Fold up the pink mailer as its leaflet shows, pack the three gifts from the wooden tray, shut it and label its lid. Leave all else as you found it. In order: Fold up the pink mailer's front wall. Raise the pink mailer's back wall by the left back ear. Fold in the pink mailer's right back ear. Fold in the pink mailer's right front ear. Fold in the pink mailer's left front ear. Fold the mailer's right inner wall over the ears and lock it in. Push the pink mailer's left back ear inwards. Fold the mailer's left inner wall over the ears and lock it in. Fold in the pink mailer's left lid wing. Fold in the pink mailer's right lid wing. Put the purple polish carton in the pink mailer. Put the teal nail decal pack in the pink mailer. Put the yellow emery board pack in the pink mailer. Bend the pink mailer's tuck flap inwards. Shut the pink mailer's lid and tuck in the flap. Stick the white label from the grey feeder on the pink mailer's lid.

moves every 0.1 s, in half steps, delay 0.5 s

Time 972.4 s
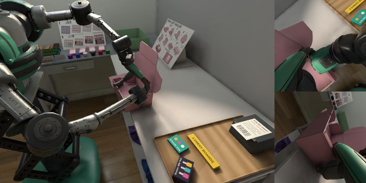C534 R501634410539589523459494591006t515545623i520566625m504566624r487567621l473566609e438577320 L487607409463591482411460478096t515537607i521370607m504366606r487369604l469376584e428531475

Rt500502500i500499500m500499500 L486482521502506495500m499507503
R501502502t500499500i500501500m500501500r500501500l500501500 L476464541502512490500m499508504
Ri500502500r500502500l500502500 L465460563503520485500
Rt500498500i500502500m500502500r500503500l500503500 L458470573503524483500m500501501e457462591
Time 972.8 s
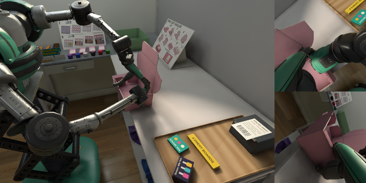C534 R501634410538590523459493591005t515546623i520566625m504566624r487567621l473566609e438577320 L487607409463591482411460478096t515537607i521370607m504367606r487369604l469376584e428531475

R499502503t500498500i500502500m500503500r500503500l500503500 L454490582503526485500m500496499e449470593
Rt500492500i500505500m500506500r500505500l500505500 L453502584502526490500m500496498
R499502503t500484500i500506500m500506500r500503500l500503500 L455510588503528492500
Rt500482499i500506500r500501500l499500500 L457510587503528492500
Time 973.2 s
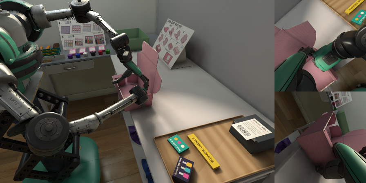C534 R501634410538589524459493591007t515544624i520567625m504566625r487567621l473566609e438577320 L485604413466593484409463481096t515537607i522369606m504372609r487369604l469376584e426528480

R499500503t500488500i501504500m500500501r500498500 L455512588504526494500e431500575
Rt500497500m500496500r500496500 L458510582504524494500e433500563
Rt500503500i500499500m501500500r500499500l500503500 L473506554503516496500
Rt501514497i500493499m500498499
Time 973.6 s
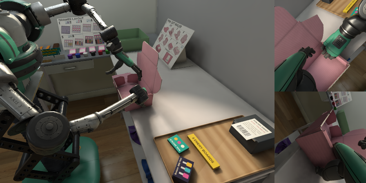C534 R501634411537590523460493591016t515540624i520571625m504571625r487571621l473570609e438577321 L477601429474596492404473497096t515537607i521370607m503371609r487369604l469376584e417523498

Rt502522494i499489498m500496498
Rt502520494i500489498m500494498
Ri500488498m500493498r500499500l500499500 L500500500
Rt500510498m500494499l500498500
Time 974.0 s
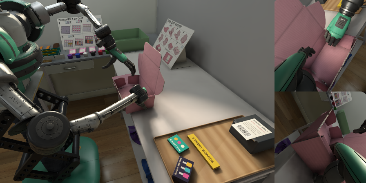C534 R501634411537590523460493591038t515523624i521578625m504574625r487570621l472570609e438577321 L468603446478598498403479514096t515537607i521370607m503370608r487369604l469376584e403523514

Rt500510497i500490498r500498500l500497500
R496498500t500512496i500490498m500495499r500498500l500497500
R494496501t499506499i500494500m500497500r500497500
R496496500t499504499i500496500
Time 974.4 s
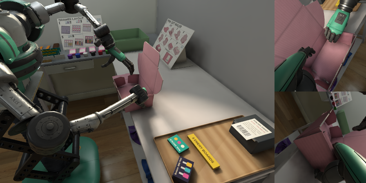C534 R501634411537590523460493591022t516536622i521573624m504571624r487571621l472573609e438577321 L467603449478598499404479517096t515537607i521370607m503370608r487369604l469376584e401524516

Rt499502500i500498500m500499500l500499500
Rt499501500r500498500l500498500
Rt498500500i500499500m500500501
Rt499499500m500501500
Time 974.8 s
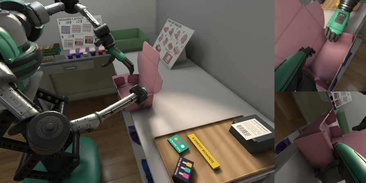C534 R501634411537590523460493591018t516536622i521570624m504568624r487569621l472570609e438577321 L467603449478598499404479517096t515537607i521370607m503370608r487369604l469376584e401524516

Rt499500500i500499500l500499500
hold
Rt499501500i500499500
Rt499500500
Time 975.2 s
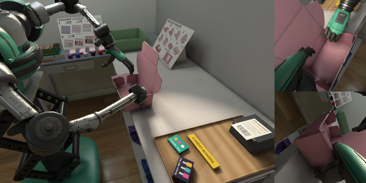C534 R500634411537590523460493591020t516534623i521570625m504568625r487566621l473569609e438577320 L467603449478598499404479517096t515537607i521370607m503370608r487369604l469376584e401524516

Rt500502500
R498498496499500503500t501511497i500494499m500497500
R500498496497502504500t502520493i499489497m501494499
R499496494496502504500t502525490i499486496m501493498
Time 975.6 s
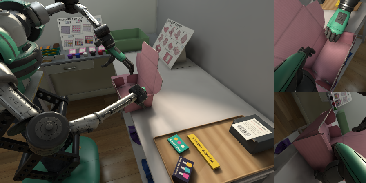C534 R500634411537590523460493591023t515532624i521570625m504569625r487566621l473567609e438577320 L467603449478598499404479517096t515537607i521370607m503370608r487369604l469376584e401524516

R499498494496502504500t502520492i499487496m500494498
R499498494496502506500i500488497m500493498r500498500l500498500
R499498494496502506500i500488497m500493498
R498496496498502505500t502514494m500493498r500497500l500497500
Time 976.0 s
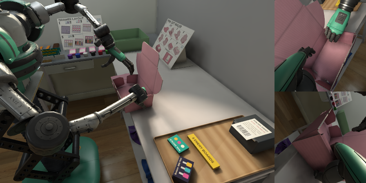C534 R500634411537590523460493591021t515533624i521570625m504568625r487566621l473567609e438577320 L467603449478598499404479517096t515537607i521370607m503370608r487369604l469376584e401524516

R498496496498502505500t502516493i500488496m500492497
R501496497498500505500t502517492r501496499l500498500
R501496497498500505500t502519492i500487496
R499498498500500504500t502519491i499487495
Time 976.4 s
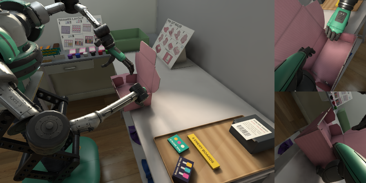C534 R500633410534592520461494592005t515544621i520564624m504564624r487565621l473567609e439576320 L467603449478598499404479517096t515537607i521370607m503370608r487369604l469376584e401524516

R499500498t502520491i499486495m500492497l500499500
hold
hold
hold
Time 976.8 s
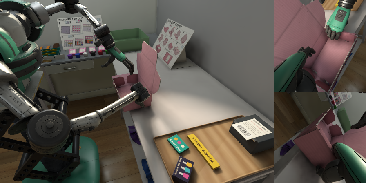C534 R500633409530594518462494592004t515543621i521562624m504562624r487562621l473564609e440575321 L467603449478598499404479517096t515537607i521370607m503370608r487369604l469376584e401524516

R500500500503498496500 L495510530499514494500
R500500500504496494500 L488518560499526489500
R500502500503494492500 L484524580500532487500
R501500502502494490500 L486524579502532486500
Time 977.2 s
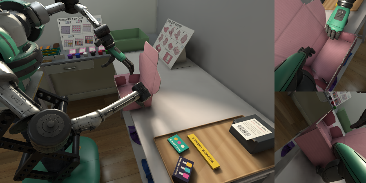C534 R500633409529594518463493593004t515544622i520563624m504562624r488562621l473563609e440575321 L467603449478598499404479517096t515537607i521370607m503370608r487369604l469376584e401524516

R500502500502494490500 L489526575503534487500e440516533
R502502499503494492500e497498495 L493528575501532488500e447514524
R502502499503494492500i500484494m501491497l500499500 L507540575499530489500
R504498500503496492500 L519546573497524490500
